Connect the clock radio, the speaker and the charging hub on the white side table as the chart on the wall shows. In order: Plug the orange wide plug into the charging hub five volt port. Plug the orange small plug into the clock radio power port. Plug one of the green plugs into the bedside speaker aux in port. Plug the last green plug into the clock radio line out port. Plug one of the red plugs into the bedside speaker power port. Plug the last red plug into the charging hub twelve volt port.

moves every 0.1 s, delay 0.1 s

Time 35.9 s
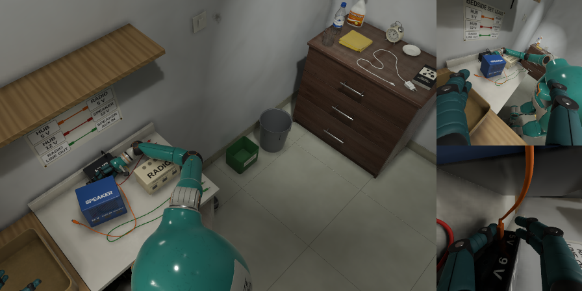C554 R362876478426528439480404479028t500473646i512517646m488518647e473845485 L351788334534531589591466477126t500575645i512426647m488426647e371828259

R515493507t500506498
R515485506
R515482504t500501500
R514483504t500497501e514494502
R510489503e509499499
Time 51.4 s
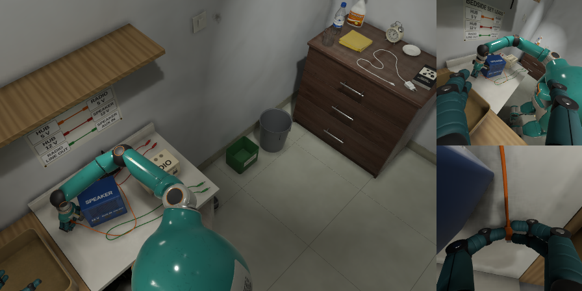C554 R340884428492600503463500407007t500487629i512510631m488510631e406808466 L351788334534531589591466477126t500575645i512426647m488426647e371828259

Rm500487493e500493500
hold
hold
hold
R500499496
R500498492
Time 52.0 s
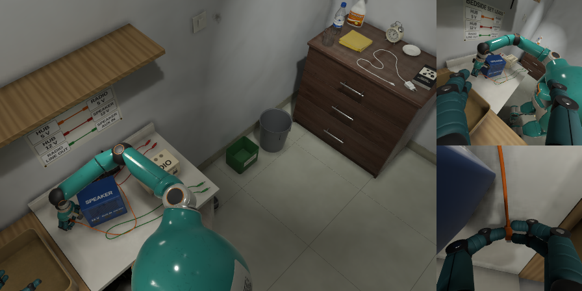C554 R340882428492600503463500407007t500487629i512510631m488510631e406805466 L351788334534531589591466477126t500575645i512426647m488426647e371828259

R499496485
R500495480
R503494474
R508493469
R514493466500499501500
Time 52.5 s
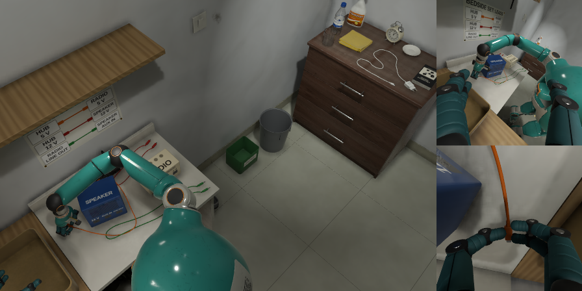C554 R340879419492600503463500407007t500487629i512510631m488510631e403805462 L351788334534531589591466477126t500575645i512426647m488426647e371828259

R520494468500497501500
R528495471500497501500e499493499
R534496475501497502500
R538496483501496502500
R541495489500496501500
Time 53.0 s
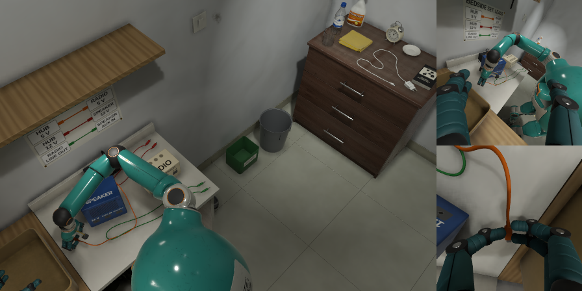C554 R353876403489599504467500406007t500487629i512510631m488510631e402802461 L351788334534531589591466477126t500575645i512426647m488426647e371828259

R542495497500497501500i500488492
R541496501500497501500
R537496503500497501500
R530497504501498501500e510493510
R521498504501498500500
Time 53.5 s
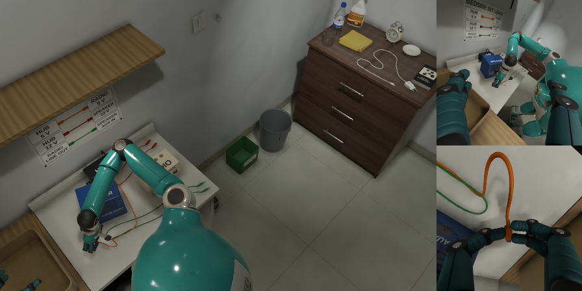C554 R374874401485599503473499404007t500487629i512510631m488510631e408800468 L351788334534531589591466477126t500575645i512426647m488426647e371828259

R513498502
R506499501
hold
hold
hold
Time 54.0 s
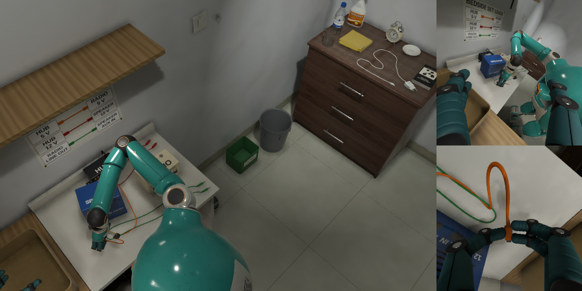C554 R381873402485599504475500403007t500487629i512510631m488510631e411799470 L351788334534531589591466477126t500575645i512426647m488426647e371828259

B499500497
B498499489
B497498477
B496497464
B494496453
B492495443
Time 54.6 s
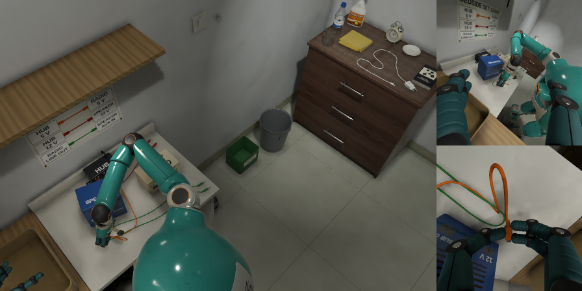C554 R384873407485599505471500404007t500487629i512510631m488510631e420799474 L351788340538531587590466472126t500575645i512426647m488426647e366828266

R501500500 B491494435
B491494429
B491494425
B490494424
B490494424
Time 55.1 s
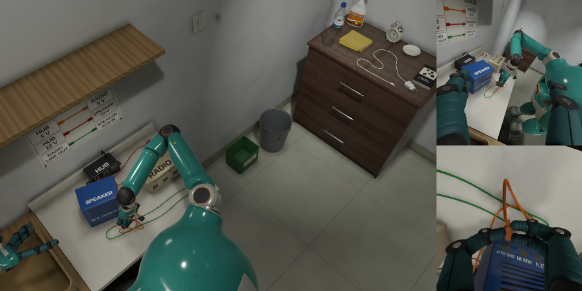C554 R408873429487599508447500415007t500487629i512510631m488510631e457799485 L358788374560531574580466450126t500575645i512426647m488426647e354828296

B490494426
B491494430
B492494436
Ri500487491m500488493 B493495444
B494496454
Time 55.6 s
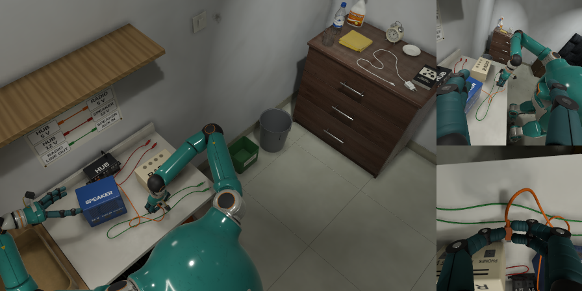C554 R437873445489599511426500433007t500487629i512510631m488510631e499799485 L375788405577531555563466430126t500575645i512426647m488426647e350828331

B495497465
B497498477
B499499490
hold
hold
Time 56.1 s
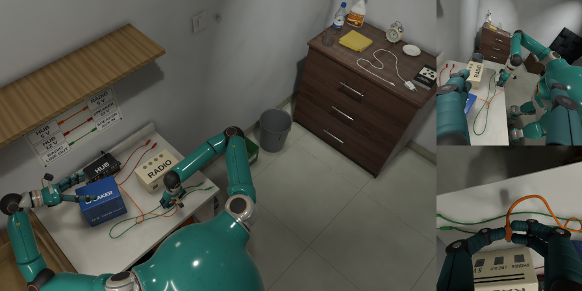C554 R451873449491599513419500442007t500487629i512510631m488510631e517799482 L384788416583531546555466423126t500575645i512426647m488426647e351828346

hold
hold
R501500504 L502502503499500500500t500497500i500503500m500503500
R503501509500499500500 L503504506498499500500t500489500i500511500m500511500
R506502515500498500500 L506508510496498500500t500488500i500512500m500512500
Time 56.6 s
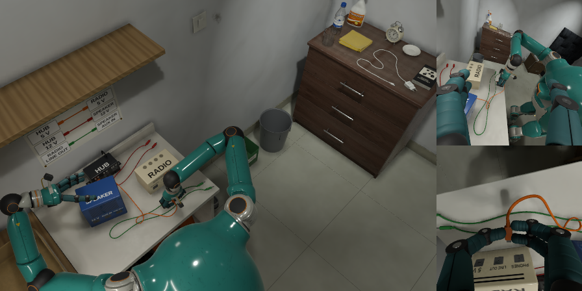C554 R451873449491599513419500442007t500487629i512510631m488510631e517799482 L384788416583531546555466424126t500574646i512427647m488427647e351828346

R508503521500497500500 L509511514494497500500t500489500i500511500m500511500
R510504529499496499500 L511514519492496500500t500492500i500511500m500511500
R511505535499495499500 L513517523491495501500t500494500i500511500m500511500
R512505539499495499500 L515520525490495501500t500495500i500511500m500511500
R512506540500495499500 L515520526490494500500t500494500i500511500m500511500
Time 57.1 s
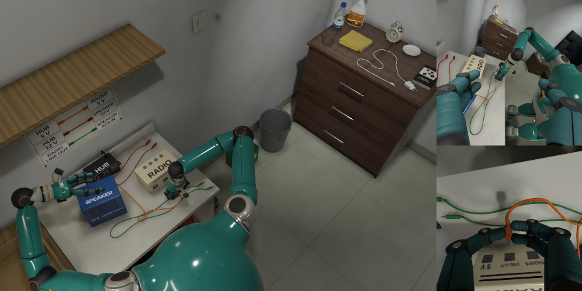C554 R455875461491599511422500437007t500487629i512510631m488510631e528798482 L388794424581536547559458431100t500560646i512443647m488443647e351829349

R509507536500495500500 L515520526490493500500t500493499i500511495m500511495
R505508531500496500500 L515520526489493500500t500492499i500511491m500511491
R502508524 L515520525489493500500t500492500i500513485m500513485
R501507518500498500500 L515519524489492500500t500491496i500512488m500512488
R499506511 L514518523489491500500t500491493i500511492m500511492
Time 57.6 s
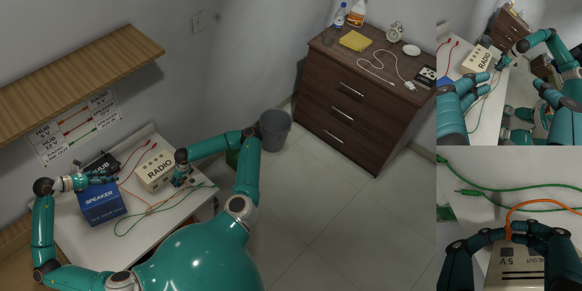C554 R459879481491599510428501431007t500487629i512510631m488510631e536799481 L397806439575547548567445449068t500549645i512463638m488463638e353828356

R498504505 L514517523489491500500t500491490i500510497m500510497
R498502501 L513517523489491500500t500488487i500506499m500506499
L513517522489490500500t500489491i500505500m500505500
R500500500 L513517522489489500500t500491494i500505500m500505500
L513517522489489500500t500494498
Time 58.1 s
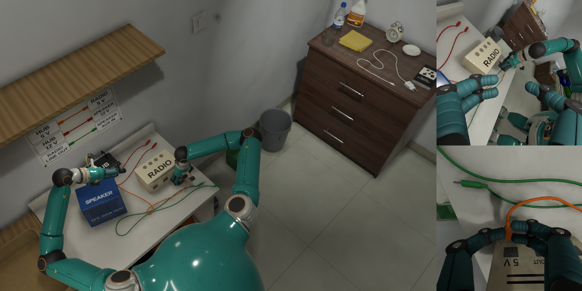C554 R459881484491599510428501430007t500487629i512510631m488510631e535800481 L404816452567557548573437474038t500532631i512476631m488476631e355826364

L513517522490489500500t500495500i500503500m500503500
L513517522490489500500t500493500
L513517521490489500500t500495499i500502499m500502499
L513517522491488500500t500498500i500501500m500501500
L514517522491488500500t500498499i500503499m500503499
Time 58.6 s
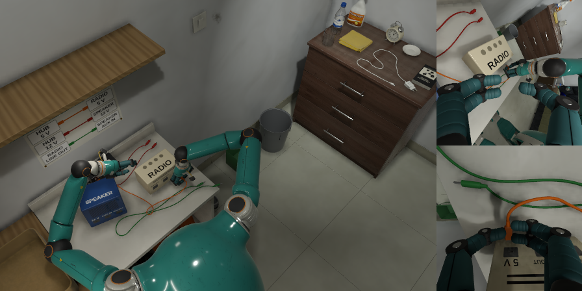C554 R459881484491599510428501430007t500487629i512510631m488510631e535800481 L410826464557566549575434502024t500522629i512481630m488481630e360824373

L514517522491488501500t500494497i500506498m500506498
L514518523492488501500t500499500i500501500m500501500
L514519524493489500500t500500501i500498501m500498501
L515520525494489500500
L516521526494489500500
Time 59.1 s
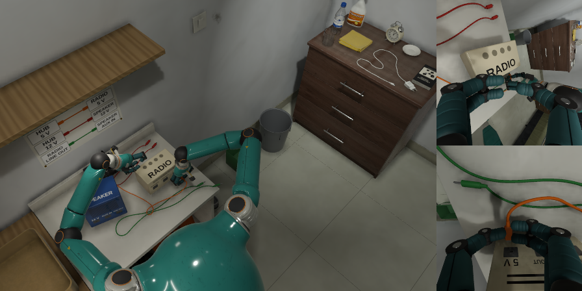C554 R459881484491599510428501430007t500487629i512510631m488510631e535800481 L417836476546574549572437529019t500519629i512484630m488484630e367822384

L516520526494489500500
L516521526494489500500
Rt500513492i500487490 L515520526495489500500
L514519524496490500500
L512516520497491500500
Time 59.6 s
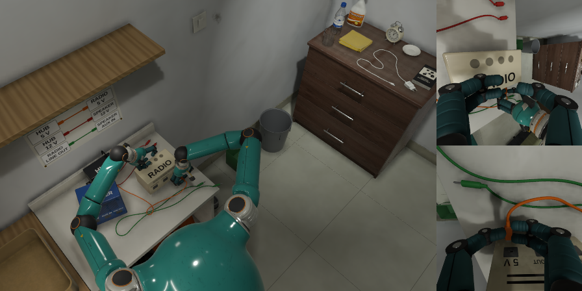C554 R459881484491599510428501430007t500487629i512510631m488510631e535800481 L425848491536580548564441549021t500520629i512481631m488481631e379822396

L510513516498493500500
L507509511498495500500
L504505507499497500500
L502502504
hold
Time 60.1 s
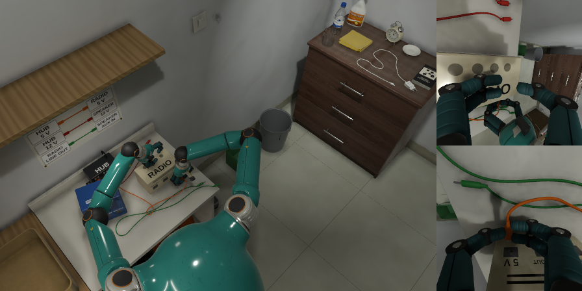C554 R459881484491599510428501430007t500486629i512510630m488510631e535800481 L430854499531582549557443559021t500520629i512481631m488481631e387821402

L500500500
hold
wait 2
R498500502 L500502500
R496500503501501500500e495498501 L500505500
R493500505e492497501 L499508500
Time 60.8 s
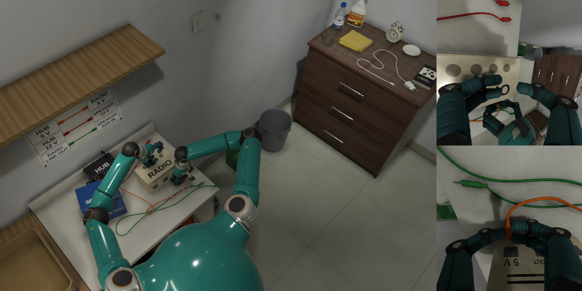C554 R458881484491599510428501430007t500486629i512510630m488510631e535800481 L430854499531582549557443559021t500520629i512481631m488481631e388821402

R492500506501501500500 L499511500
R493499506502501500500 L499511501
R495500504 L499513500
L499508500
L499505500
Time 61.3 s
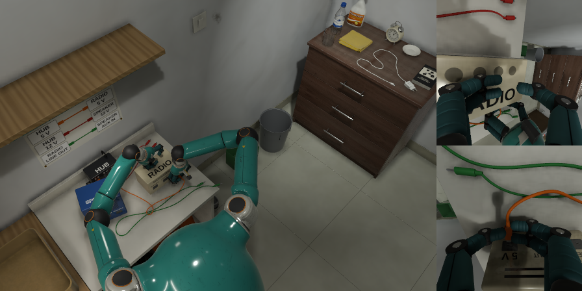C554 R455881487492599512427502432007t500486629i512510630m488510631e531800482 L429860499531582549557443559021t500520629i512481631m488481631e388824401

hold
L500501500
hold
Lm500499500
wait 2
L500503500500499500500
R500501501 L500506500m500498501
R499501502 L501508500500500500500
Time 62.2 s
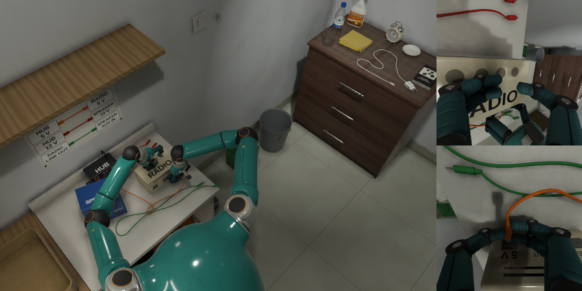C554 R455881487491599512427502431007t500486629i512510630m488510631e531800482 L429861499530582549557443559021t500520629i512481631m488482630e388825401

R498501503500499500500 L501510501
R496501504 L501510501m500496502
R495501505 Lm500495503
R495500506 Li500499500
R494500507 Lm500494504
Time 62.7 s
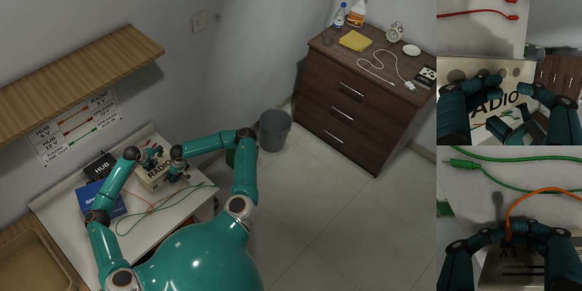C554 R453881488491599512428502431007t500486629i512510630m488510631e530800482 L429862499530582548558444560020t500520629i512482630m488484629e388825401

R493500509500500500500 Lm500493504
R492500510 Lm500493504
R492499510 Lm500492505
R493499509
Rt500515490i500489494m500488493 Lm500491505
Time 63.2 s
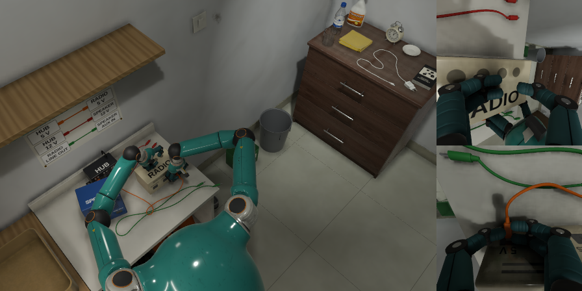C554 R452881489492599512428503431007t500486630i512510630m488510630e528801482 L429862499529583548558445560020t500520629i512481630m488484629e388825401

hold
Lm500491504
hold
Lm500491504
Lm500490504
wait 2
R496500506 Lm500490504
R498500504
R501500500
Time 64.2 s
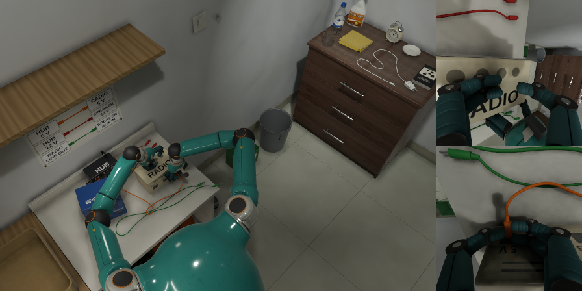C554 R452881490492599512428503431007t500486630i512510630m488510630e528801482 L429861499529582548558444559021t500520629i512481630m488483631e388824401

R504501496 Lm500489504
R508503492
R511506489
R508511492498500500500
R505516496497500500500
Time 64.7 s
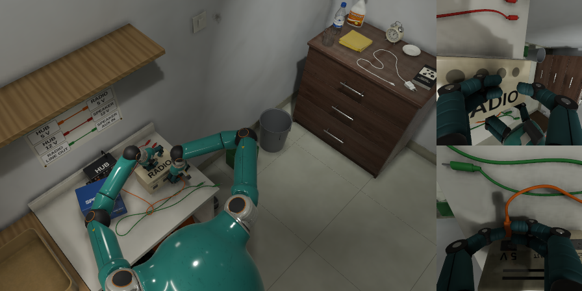C554 R455882487491599512428503431006t500486630i512510630m488509630e531801482 L429861499530583548558445560021t500520629i512481630m488482631e388824401

R502517499
R500515500498500500500
R500511500 Lm500489503
R500507500
hold
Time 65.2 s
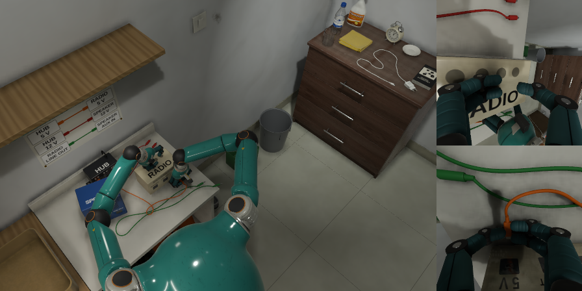C554 R456889485491599509428500431006t500486630i512510630m488510631e531805482 L429861499530583548558444560022t500520629i512481630m488482631e389824402

R501505500 Lm500489504
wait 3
Rt500508495i500494497m500493496
Rt500500501i500499500m500499500
Rt500498500i500501500m500502500
Rt500497500i500503500m500503500 Lm500488504
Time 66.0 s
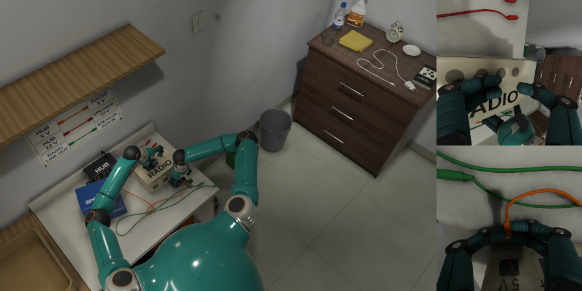C554 R456889485491599509428500431007t500486630i512510630m488510631e531805482 L429861499530582548558444560022t500520629i512481630m488482631e389824402

Rt500495500i500505500m500505500
hold
hold
hold
hold
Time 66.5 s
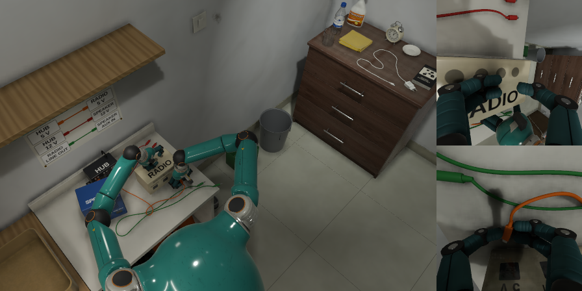C554 R456890485492599509428500431016t500481629i512515629m488515631e531805482 L429861499530582548558444560022t500520629i512481630m488481631e389824402

R500500500 Lm500489505
R501500499
R503501497t500501500m500501500
R504501497t500502500i500500501
R502501498
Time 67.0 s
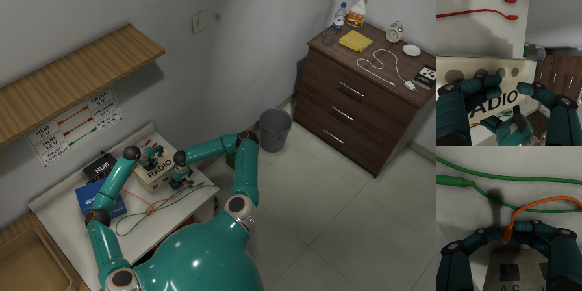C554 R457890484491599509428500431017t500481629i512515629m488515631e532805482 L429861499530582548558444560022t500520629i512481630m488481631e389824402

hold
Ri500501501
hold
hold
Lm500490503
Ri500502501
R499502502
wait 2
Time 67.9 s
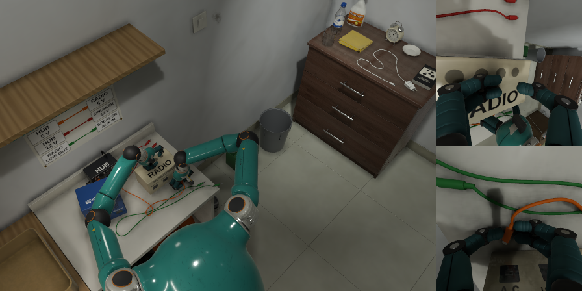C554 R457890484491599509428500431015t500483629i512515630m488516631e532805482 L429861499530582548558444560022t500520629i512481630m488481631e389824402

Ri500502502
hold
R500502501500501500500
R499502502500508500500i500503502e497498500
R499501503500514500500 Le501510497
R499502503500517500500 Lm500490503
R499504502500517500500i500502502
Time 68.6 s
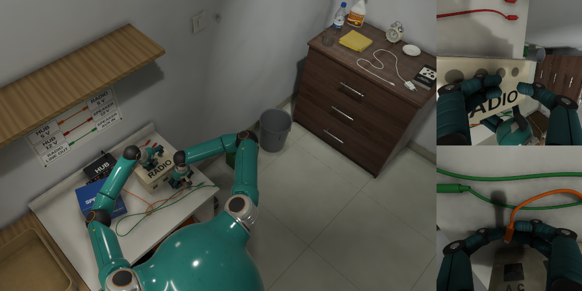C554 R457890484492599509421500439016t500483629i512516630m488516631e531805482 L429861499530582548558444560022t500520629i512481630m488481631e389825401

R499503502500511500500
Ri500503503
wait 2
Ri500504504
Rt500505500i500497502m500494499 Lm500490504
hold
Ri500496501
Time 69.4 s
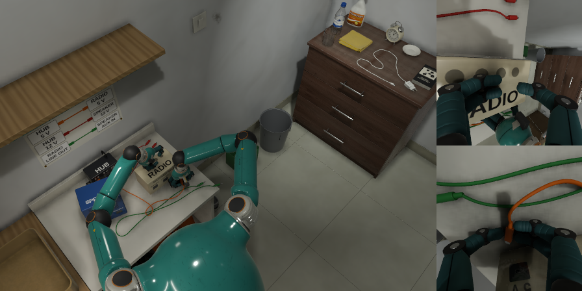C554 R457890485494599510412499452014t500484629i512514630m488515631e531805482 L429861499530582548558444560022t500520629i512481630m488482631e389825401

Rt500499500i500501501m500495500
Rt500504497i500497499m500497498
Rt500510493i500493496m500493495
Rt500515490i500489494m500490493
Rt500512493i500490496
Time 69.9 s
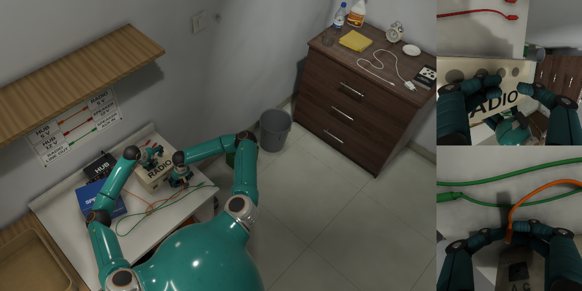C554 R457890485494599510412499452007t500487628i512512629m488510630e530805482 L429861499530582548558444560022t500520629i512481630m488482631e389825401

R500500501t500510495i500492497m500492496
R500497501t500510494i500492497m500491496
R500492501t500510495m500492497
R500488501t500511493i500493497m500492497
R500485500
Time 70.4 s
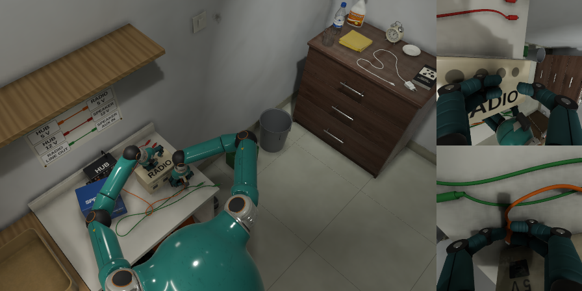C554 R457889485494599510412500452005t500487630i512509629m488509629e531805482 L429861499530583548558444560022t500520629i512481630m488482631e389825401

R500484500t500513491i500492496m500491496
R500488501
Rt500514491i500491496m500490496
hold
Rt500515489i500490495m500489494
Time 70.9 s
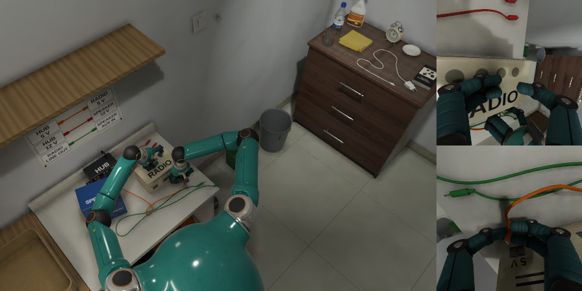C554 R457882485494599511412500452004t500488630i512509629m488509629e532802482 L429861499530582548558444560022t500520629i512481630m488482631e389825401

Rt500516488i500489494m500488494
R500503500500501499500
R501506499499501499500
R502511498498501499500
R502516498498502499500
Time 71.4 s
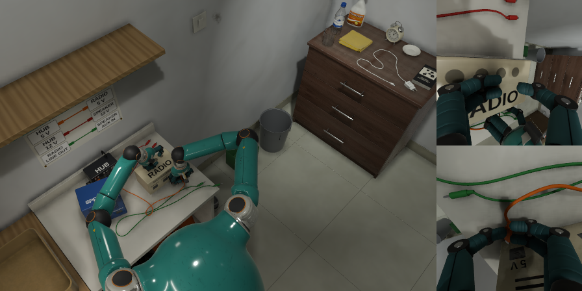C554 R457883485495599510412500453004t500488631i512509629m488508630e532802482 L429861499530582548558444560022t500520629i512481630m488482631e389825401

R502516498
R501511499499501500500
R500506500
R500503501 Lm500489504
hold
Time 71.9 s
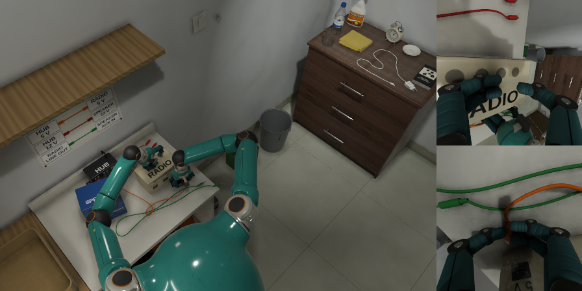C554 R458889483496600508411500455004t500488631i512509629m488508630e531805482 L429861499530583548558444560022t500520629i512481630m488482631e389825401

hold
Rt500515490i500491495m500490495
Rt500507494i500498498m500498498
Rt500497498i500507500m500507500
Rt500492500i500510501m500510501
Rt500491501i500510502m500511502
Rt500494500i500506501m500507501
